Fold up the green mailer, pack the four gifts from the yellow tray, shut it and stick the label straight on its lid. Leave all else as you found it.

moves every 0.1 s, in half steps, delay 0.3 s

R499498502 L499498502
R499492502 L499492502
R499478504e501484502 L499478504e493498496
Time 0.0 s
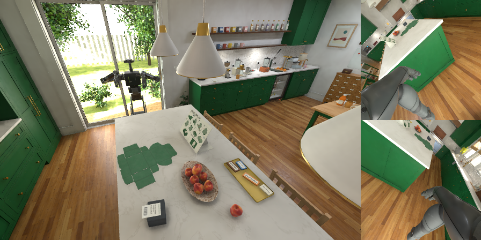C532 R243708856500600500525500403096t515488623i521606624m504606625r487607622l472604602e168696893 L341718878500600500475500597096t515512623i521394624m504394625r487393622l472396602e391707943

R501460504e501468504 L499460504e487488494
R501444504498500499500e503452505 L499446504498500499500e485476496
R501438504e505448504 L501440504e485468494
R499442502e505450504 L501442502e486466492
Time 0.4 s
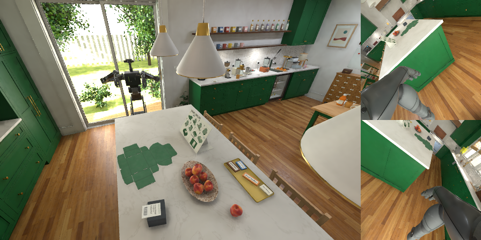C532 R243706857500600500525500403096t515488623i521606624m504606625r487607622l472604602e168696893 L341715878500600500475500597096t515512623i521394624m504394625r487393622l472396602e390707942

R500454500e503458503 L500452500e487470494
R500458500e501458504 L500456500e488470497
R499452502e501454504 L499454502e488466497
R499452502500500500500e501452502 L499454502e488470497
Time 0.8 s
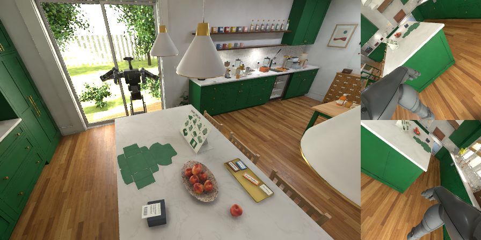C532 R243695857500600500525500403096t515488623i521606624m504606625r487607622l472604602e169686894 L341704878500600499475501597096t515512623i521394624m504394625r487393622l472396602e387701941

R499464502e497460503 L499464502500500500500e490476499
R501480502e497474503 Le488494497
L499494502
hold
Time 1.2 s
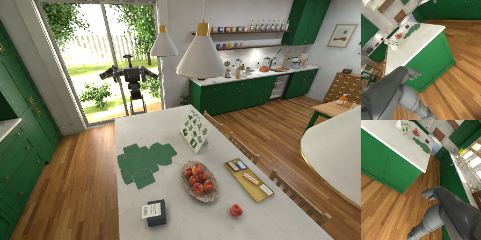C532 R243687857500600500525500403096t515488623i521606624m504606625r487607622l472604602e169677895 L341696878500600499475501597096t515512623i521394624m504394625r487393622l472396602e385695941

hold
hold
hold
hold
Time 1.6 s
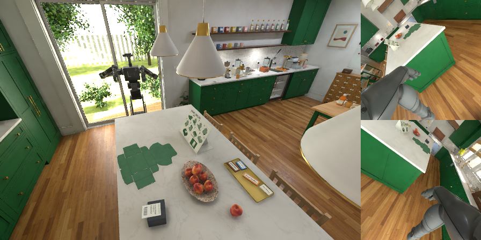C532 R243686856500600500525500403096t515488623i521606624m504606625r487607622l472604602e169674895 L341695878500600500475500597096t515512623i521394624m504394625r487393622l472396602e384695940

R503498503503500497500
R510502507505500491500
R520506512511502484500
R530510519515504477500e496506501
R539510523521504469500e493506504
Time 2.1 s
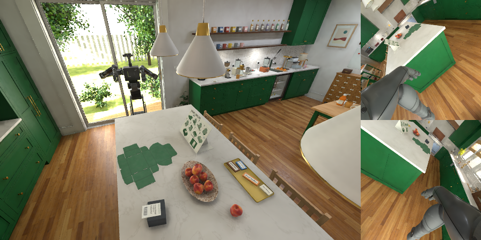C532 R244686857501600500525500403096t515488623i521606624m504606625r487607622l472604602e169674895 L341695878500600500475500597096t515512623i521394624m504394625r487393622l472396602e384694940

R548508530527506462500e490508506
R554508536536510454500e495512505
R563500542544514448500e490518506
R566492547554518442500e492518506
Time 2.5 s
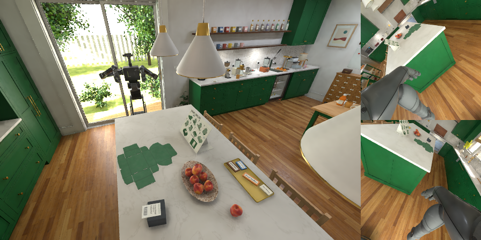C532 R249687860515598509524506403096t515488623i521606624m504606625r487607622l472604602e168675896 L341695878500600500475500597096t515512623i521394624m504394625r487393622l472396602e384694940

R567480550563520437500e485520510
R563464549575526434500e487518511
R559450541586530431500e484522512
R553432532598534430500e487522511
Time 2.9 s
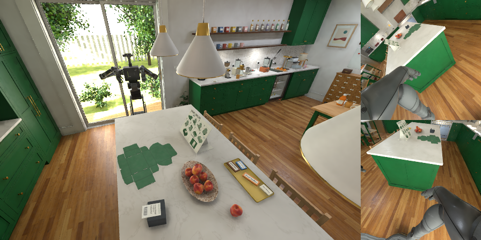C532 R262688868547582532521525405096t515488623i521606624m504606625r487607622l472604602e167678897 L341695878500600500475500597096t515512623i521394624m504394625r487393622l472396602e384695940

R541420516609538429500e481524515
R528408497621538430500e483524516
R511404474630538428500e485524517
R496406449638536429500e485524517
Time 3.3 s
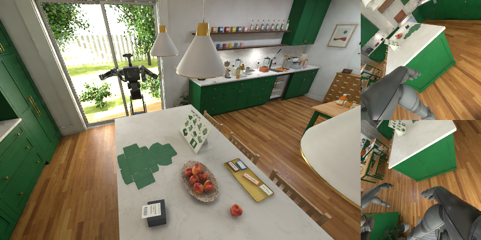C532 R275677876581529551524562426096t515488623i521606624m504606625r487607622l472604602e164682899 L341695878500600500475500597096t515512623i521394624m504394625r487393622l472396602e384695940

R479416428642534430500e483518516 L501500502
R464426413644530430500
R454444406644528430500
R448462404640524429500
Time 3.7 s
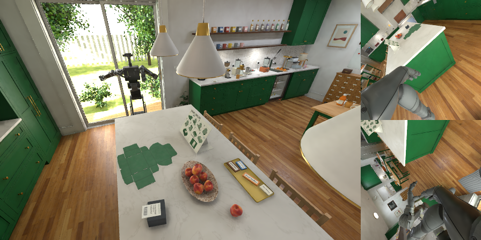C532 R279657871587455520549586483096t515488623i521606624m504606625r487607622l472604602e161686902 L341695878500600500475500597096t515512623i521394624m504394625r487393622l472396602e384694940

R444486410634522429500
R446506418627520432500
R449526432622518434500
R455542446617518439500
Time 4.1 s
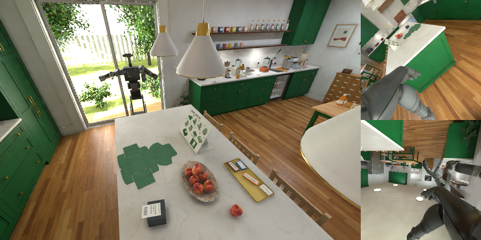C532 R270645850556436447583542537096t515488623i521606624m504606625r487607622l472604602e159688904 L341695878500600500475500597096t515512623i521394624m504394625r487393622l472396602e384694940

R461558462611520444500
R468570481606520449500
R474580497600520455500
R478582511594522462500
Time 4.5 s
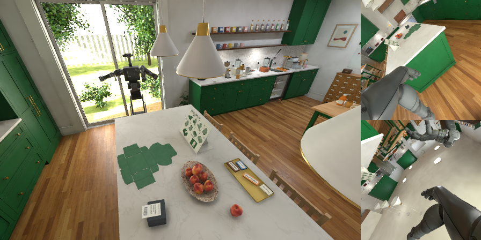C532 R259651834527482405591471531096t515488623i521606624m504606625r487607622l472604602e157689905 L341695878500600500475500597096t515512623i521394624m504394625r487393622l472396602e384694940

R483584522588522468500
R485584533582522473500
R486580544577522478500
R485572548571522484500
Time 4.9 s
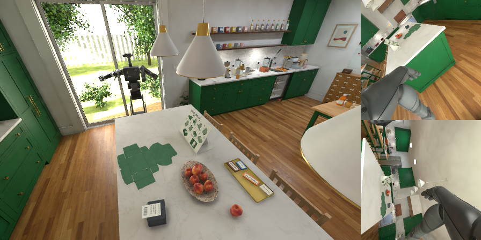C532 R253668832517540410577437487096t515488623i521606624m504606625r487607622l472604602e157689906 L341695878500600500475500597096t515512623i521394624m504394625r487393622l472396602e384694940

R485564552563520489500
R486556550554518492500
R488548551547516495500
R490538545540514497500
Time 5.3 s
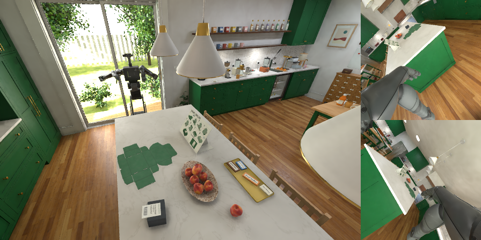C532 R250686840516578439562444444096t515488623i521606624m504606625r487607622l472604602e157690906 L341695878500600500475500597096t515512623i521394624m504394625r487393622l472396602e384694940

R489528539532512498500
R491520531525510501500
R494514521516506502500
R498506514508504500500
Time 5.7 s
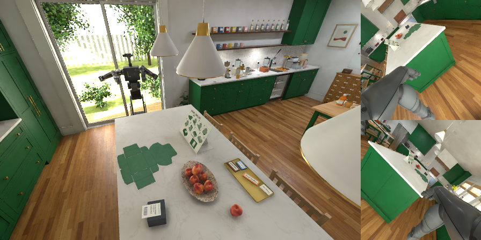C532 R247697850515593466552464423096t515488623i521606624m504606625r487607622l472604602e157689906 L341695878500600500475500597096t515512623i521394624m504394625r487393622l472396602e384694940

hold
R499498504502500501500
hold
hold
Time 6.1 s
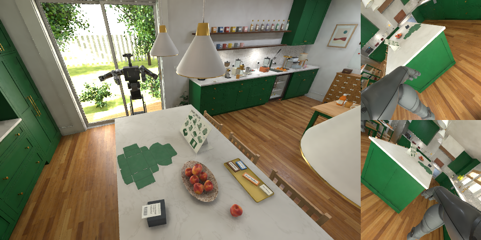C532 R246700855513596477548474416096t515488623i521606624m504606625r487607622l472604602e157689906 L341695878500600500475500597096t515512623i521394624m504394625r487393622l472396602e384694940

hold
hold
R501496502
R503494505
hold
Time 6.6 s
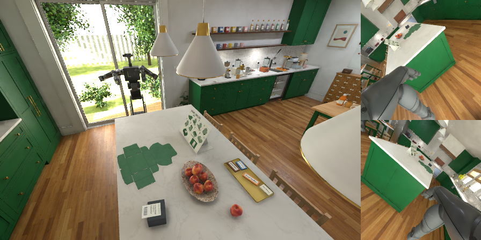C532 R246700855513597478548475416096t515488623i521606624m504606625r487607622l472604602e157689906 L341695878500600500475500597096t515512623i521394624m504394625r487393622l472396602e384694940

hold
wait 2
B502498500
B504495501
B506492502
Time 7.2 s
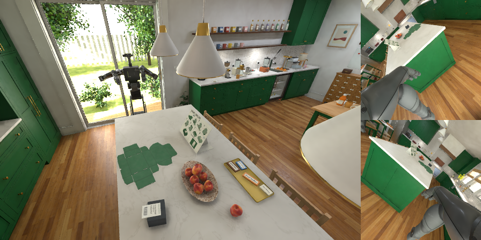C532 R246700855513597478548475416096t515488623i521606624m504606625r487607622l472604602e157689906 L341695878500600500475500597096t515512623i521394624m504394625r487393622l472396602e384694940

B509489503
B512486504
B514484504
B516481505
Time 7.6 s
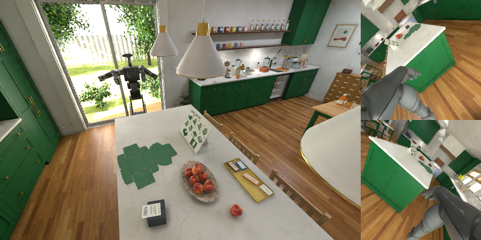C532 R245700853513597478548475416096t515488623i521606624m504606625r487607622l472604602e156689904 L340695876500600500474500597096t515512623i521394624m504394625r487393622l472396602e383694939

B519478506
B522475507
B524472507
B526469507
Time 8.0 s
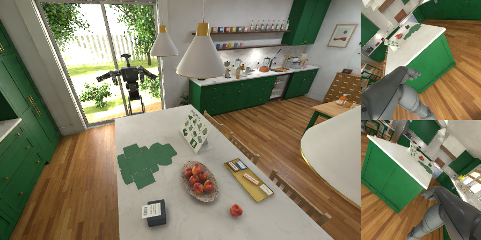C532 R241700845513597478549475417096t515488623i521606624m504606625r487607622l472604602e152689895 L336695869500600500473500596096t515512623i521394624m504394625r487393622l472396602e378695933

B528467508
B530464509
B532462510
B535459510
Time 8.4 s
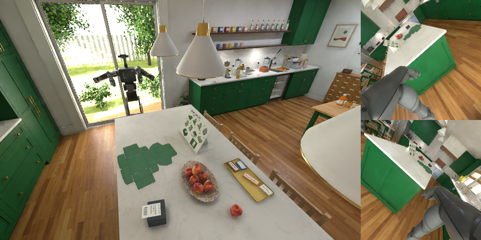C532 R235700832514597478551475418096t515488623i521606624m504606625r487607622l472604602e145689881 L329695858500600500471500596096t515512623i521394624m504394625r487393622l472396602e370695923

B536458511
B538456511
B540454512
B541452512
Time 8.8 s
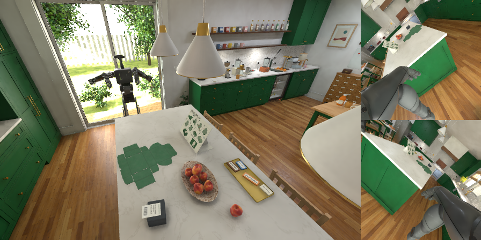C532 R227700813514597479553474419096t515488623i521606624m504606625r487607622l472604602e136689860 L320695842500600500468500595096t515512623i521394624m504394625r487393622l472396602e360695909

B542450513
B544448513
B546447514
B547446514
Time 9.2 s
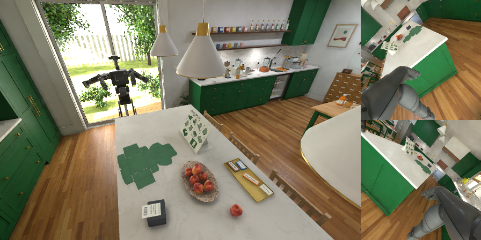C532 R218700791515597479556475421096t515488623i521606624m504606625r487607622l472604602e126689835 L311695823500600500465500594096t515512623i521394624m504394625r487393622l472396602e349694891

B549444514
B550443514
B550443515
B550442515
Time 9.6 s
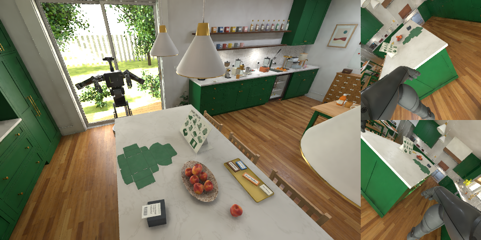C532 R209700765516597480559474424096t515488623i521606624m504606625r487607622l472604602e116689806 L300695800500600500461500592096t515512623i521394624m504394625r487393622l472396602e336694871

R499498502 B550441515
B552440515
B551441516
B552439516
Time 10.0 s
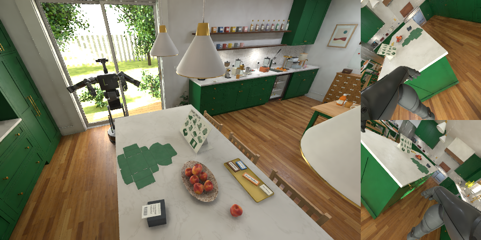C532 R201700735517597481562475426096t515488623i521606624m504606625r487607622l472604602e106689773 L290695775500600500457500590096t515512623i521394624m504394625r487393622l472396602e323694847

B552439516
B552440515
B551441515
B552440515
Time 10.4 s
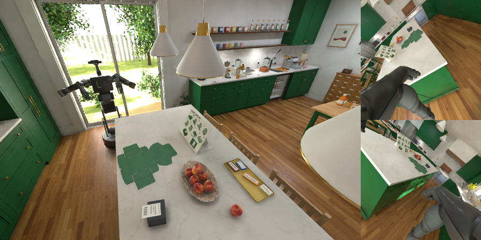C532 R193700705517597481566475429096t515488623i521606624m504606625r487607622l472604602e096689739 L281695749500600500453500588096t515512623i521394624m504394625r487393622l472396602e310694823

B552441515
B551441515
B549443515
B548443515
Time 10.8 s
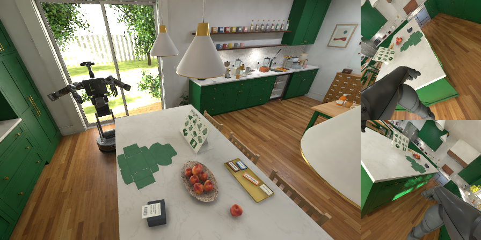C532 R187700675518597482569475432096t515488623i521606624m504606625r487607622l472604602e089689704 L272695722500600500449500586096t515512623i521394624m504394625r487393622l472396602e298694797

R500496506498500499500 B548444514
B546446513
B546448513
R503498505 B545449513
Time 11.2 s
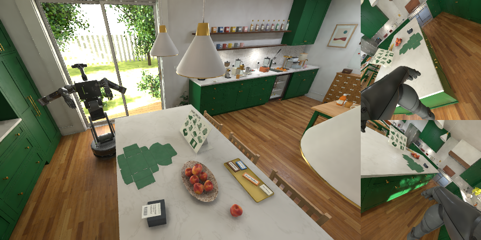C532 R182700645519597483572475435096t515488623i521606624m504606625r487607622l472604602e083689670 L266695696500600500446500584096t515512623i521394624m504394625r487393622l472396602e288694772

B543451513
B540452513
B540453512
B538455511
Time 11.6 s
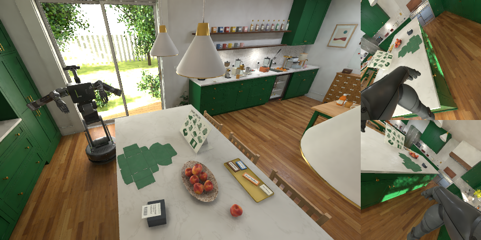C532 R179700618520597484574474438096t515488623i521606624m504606625r487607622l472604602e079689638 L261695672500600500443500582096t515512623i521394624m504394625r487393622l472396602e280694749

B536458510
B534460510
B532463510
B530465510
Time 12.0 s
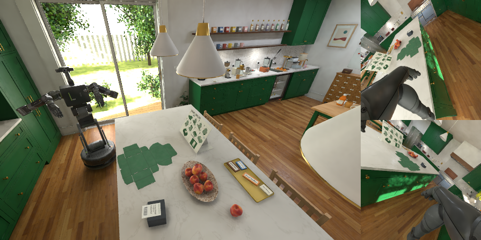C532 R177700595521597484576474441096t515488623i521606624m504606625r487607622l472604602e076689611 L256695651500600500440500580096t515512623i521394624m504394625r487393622l472396602e274694728

B528467509
B526469507
B524472507
B521475506
